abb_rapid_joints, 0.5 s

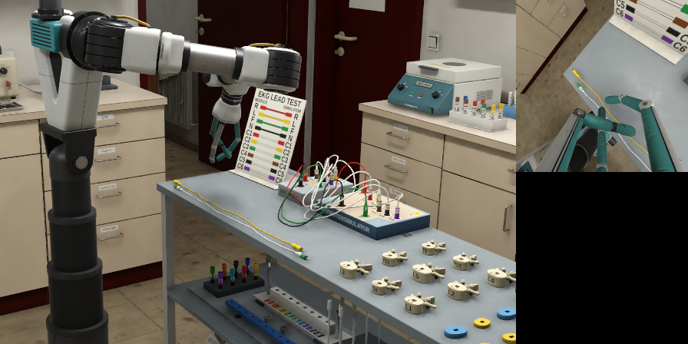R joints 81 33 -99 115 80 -57 163, 494 62 123, 0 40 -92, 16 -91 -39, 41, tips 0 53 154, 12 7 199, -12 6 199. Torso joints 489. Base. Camera -838 -1829 763, 60 75 -28, 79 -62 2
MoveAbsJ [81.2,33.3,-99.4,115.3,79.7,-57.3,163.3], vmax, fine, tool0;
g_MoveTo 40.7;
Set_thumb [0.0,53.2,154.0];
Set_index [11.9,6.5,199.1];
Set_middle [-11.8,6.4,199.2];
Set_torso [488.6];
Set_base [0.0,0.0,0.0];

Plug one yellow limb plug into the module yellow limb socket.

MoveAbsJ [64.2,32.2,-85.6,117.7,65.9,-62.1,173.6], vmax, fine, tool0;
g_MoveTo 41.0;
Set_thumb [0.0,53.1,154.1];
Set_index [12.5,7.0,199.4];
Set_middle [-11.7,6.3,199.2];
Set_base [0.0,0.1,0.0];
